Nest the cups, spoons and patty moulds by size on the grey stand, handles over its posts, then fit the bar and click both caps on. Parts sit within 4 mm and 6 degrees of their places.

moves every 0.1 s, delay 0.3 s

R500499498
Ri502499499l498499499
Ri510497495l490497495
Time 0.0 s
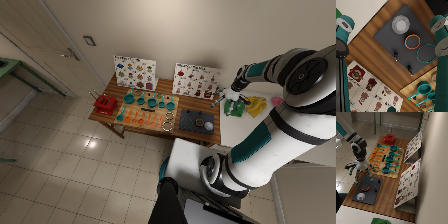C562 R593659354500600500405500532158t500410647i585472647m553573647r447573647l415472647e563532281

Ri519494489l481494489
Ri518494489l482494489
Ri516495489l484495489
Ri512496491l488496491
R501499499
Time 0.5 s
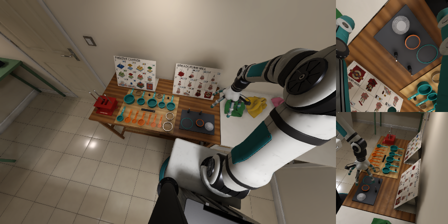C562 R593659354500600500405500532158t500410647i598468640m553573647r447573647l402468640e563532281

hold
hold
B500502500
B499506500
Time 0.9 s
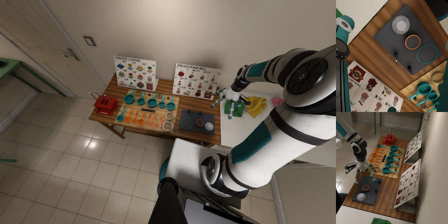C562 R593659355500600500405500532158t500410647i612463630m553573647r447573647l388463630e563532281

B497512500
B496519500
B495525500
B493531500
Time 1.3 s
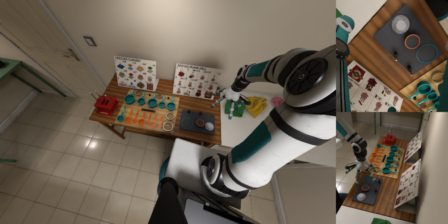C562 R593659354500600500405500532158t500410647i613463629m553573647r447573647l387463629e563532281

B492536500
B491541500
B490545500
B490549500
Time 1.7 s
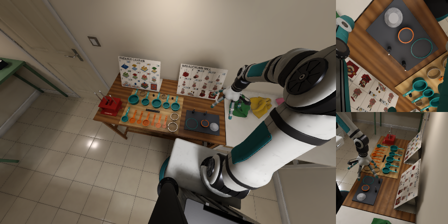C562 R593659354500600500405500532158t500410647i613463629m553573647r447573647l387463629e565532280

B489552500
B488555499
B488557499
B488558500
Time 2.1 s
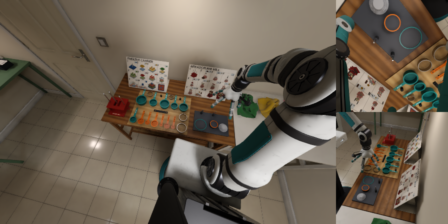C562 R593659355500600500405500532158t500410647i613463629m553573647r447573647l387463629e566532280

B488558500
B487558500
B488557500
B488555500
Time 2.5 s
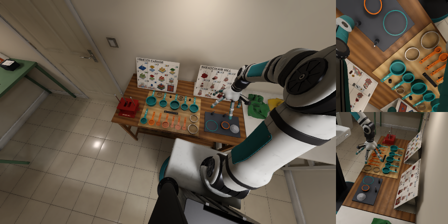C562 R593659354500600500405500532158t500410647i613463629m553573647r447573647l387463629e567532280

B489553500
B489551500
B490547500
B491543500
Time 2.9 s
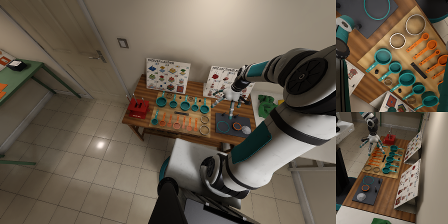C562 R593659354500600500405500532158t500410647i613463629m553573647r447573647l387463629e567532280

B492538500
B493533500
B494527500
B495521500
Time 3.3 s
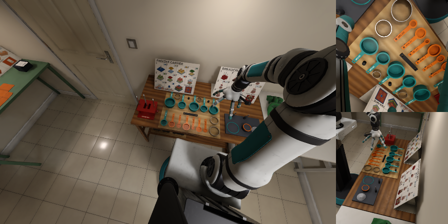C562 R594658354500600500405500532158t500410647i613463629m553573647r447573647l387463629e566532280

B496515500
B498509500
hold
hold
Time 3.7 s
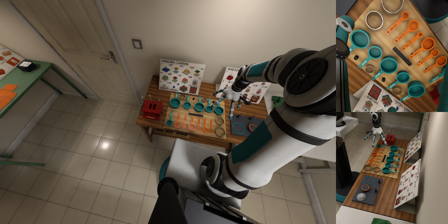C562 R594658354500600500405500532158t500410647i613463629m553573647r447573647l387463629e565532280

hold
hold
hold
R494504502500501500500t500503500m499498500r501498500
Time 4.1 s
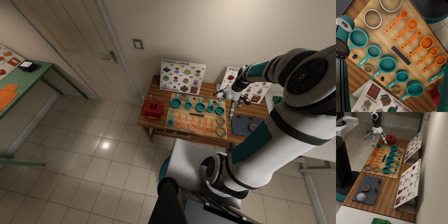C562 R593659354500600500405500532158t500410647i613463629m553573647r447573647l387463629e563532281

R487510507500502500500t500506500m497495500r503495500
R481515511500502500500t500509500m495493500r505493500
R475518514500503500500t500510500m494492500r506492500
R470523517501503500500t500509500m494492500r506492500
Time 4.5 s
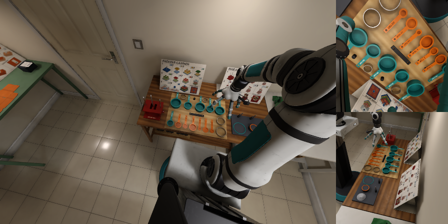C562 R591660356500600499405500533158t500412647i613463629m552571647r448571647l387463629e563533282

R466526519501503500500t500507500m494492500r506492500
R464528520501503500500t500505500m494491500r506491500
R463528521501503501500t500505500m498497500r502497500
R463527520500503501500t500506500m498497500r502497500
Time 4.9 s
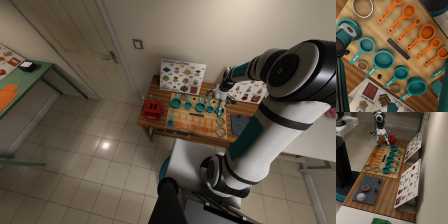C562 R580669363501600500407501537136t500424647i613463629m545561647r455561647l387463629e562536289

R464527520500503501500t500498500
R464527521501503500500t500505501i498501502m494492500r506492500l502501502
R464527521501503500500t500499500i500500499m499499500r501499500l500500499
R464527520501503501500t500504500i500500499m499500500r501500500l500500499
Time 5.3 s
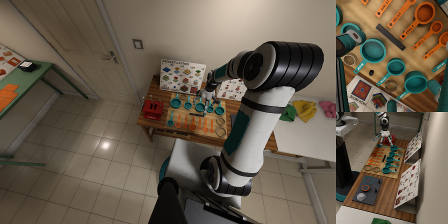C562 R564681372500600499409501541122t500431647i613463629m541556647r459556647l387463629e557543302

R465527520501503501500t500505500i500500499m498498500r502498500l500500499
R465527520501503500500t500513499i498501502m493491499r507491499l502501502
R464527520501503500500t500501499i501500500m501501499r499501499l499500500
R464527521501503501500i500500501m503504500r497504500l500500501
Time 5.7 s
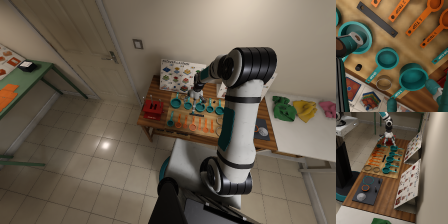C562 R548694382500600499411501545116t500432647i612464629m538553647r462553647l388464629e551553313

R464527521501503501500t500494500i501499499l499499499
R466526520501503501500
R468525518501503500500
R474522515501503500500i503499497l497499497
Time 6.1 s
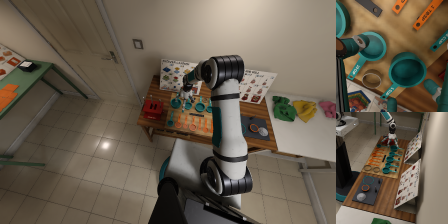C562 R533706391500600500413501549113t500436646i613464629m538552647r462552647l387464629e543565323

R479518511501503501500
R488513506
R494510502
R498506500500501500500
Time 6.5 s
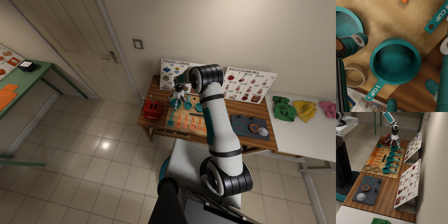C562 R520717399501600500415501553116t500434647i610464632m538553647r462553647l390464632e535579329

hold
hold
hold
hold
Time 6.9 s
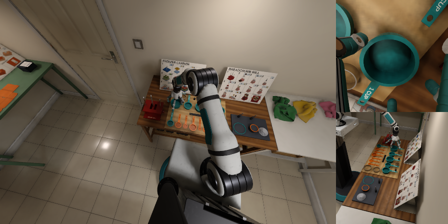C562 R517721401500600500416500555116t500434647i611463630m538553647r461553647l389463630e533584331

R501498499
R502497498
hold
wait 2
R503505498
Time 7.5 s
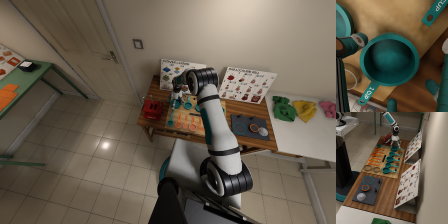C562 R517720401500600500416500555116t500434647i612463630m538553647r461553647l388463630e533584331

R505511497501499500500
R505512497
R502509498
R501507499
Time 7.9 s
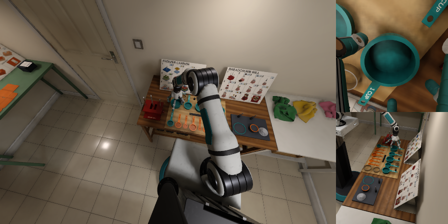C562 R518721400500600500416500555116t500434647i612463630m538553647r461553647l388463630e533585331

R500507498
R500505498
R500503499
R501501499
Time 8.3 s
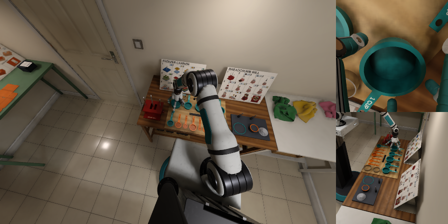C562 R519726400500600501416500554116t500434647i612463630m538553647r461553647l388463630e534588332

R501500499
hold
hold
Rt500502500i501500499m499499500r501499500l499500499
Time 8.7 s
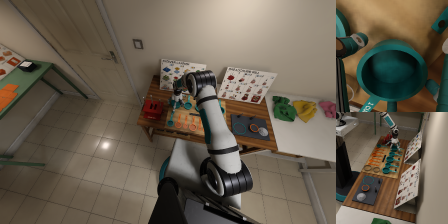C562 R519728400500600501416500554116t500434647i612463630m538553647r461553647l388463630e533589333

Rt500505500m497496500r503496500
Rt500509500m495493500r505493500
Rt500510500m494492500r506492500
Rt500508500m494491500r506491500
Rt500506500m494491500r506491500
Rt500500499m500500499r500499500
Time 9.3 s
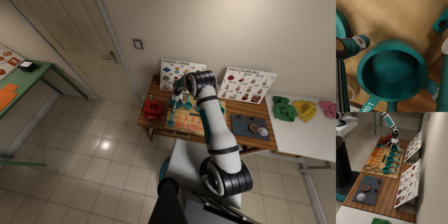C562 R519728400500600501416500554107t500439647i610464631m536550647r464550647l390464631e533589333

Rt500505499i501500499m499499499r501499499l499500499
Rt500507499i498501502m498498499r502498499l502501502
Ri496502504l504502504
Rt500506500i495502504m497495500r503495500l505502504
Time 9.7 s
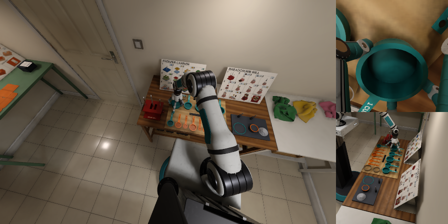C562 R519728400500600501416500554094t500444647i610464631m532544647r468544647l390464631e533589333

Ri495501504m497494500l505501504
Ri496501503l504501503
Rt500506499i496501503l504501503
Ri498501501l502501501
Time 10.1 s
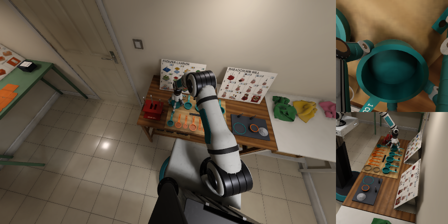C562 R519728400500600501416500554093t500446646i606466635m532545646r468545647l394466635e533589333

hold
R501498499i498501501l502501501
R501494499i495501503l504501503
R501489498i495502503m498495499l505502503
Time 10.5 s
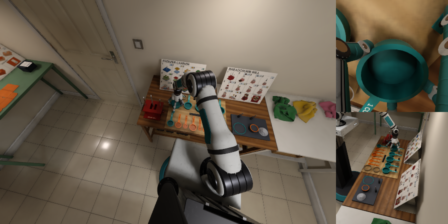C562 R519728400500600501416500554093t500445647i601467639m532544647r468544647l399467639e533589333

R504481497
R509476495i496501502l501500501
R522476489l502500501
R535481483
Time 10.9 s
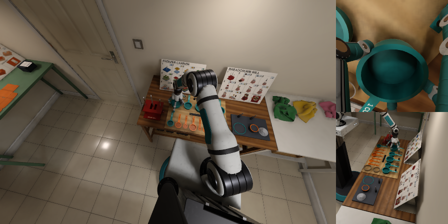C562 R519726400500600501416500554093t500445646i597469641m532544647r468544647l403469641e534588332

R546488479l499500499
R550494477l500500499
R552497476l501500500
R552497476
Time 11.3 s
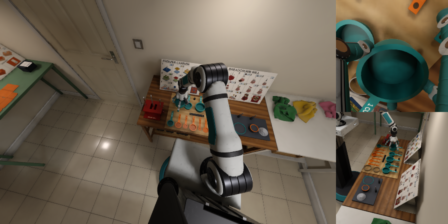C562 R530717395500600501416500554093t500445646i594469643m532544646r468544647l406469643e539577329

R552497476
R552497476
R552498476
R552497476
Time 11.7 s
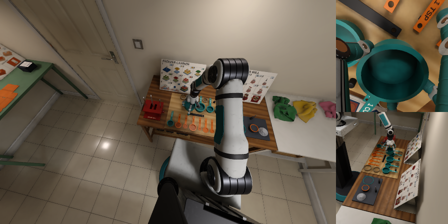C562 R552716385500600501416499554093t500445646i594469643m532544646r468544647l406469642e550570326

R552497476
R552497476
R552498475499501500500
R552497476
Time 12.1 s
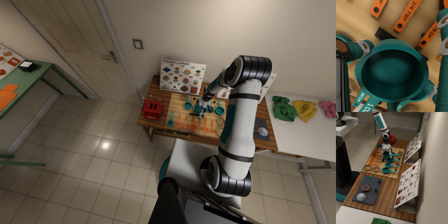C562 R574715375500600501416499554093t500445646i594469643m532544646r468544647l406469642e563566323

R552497476
R552497476
R552498476500500499500
R552498477
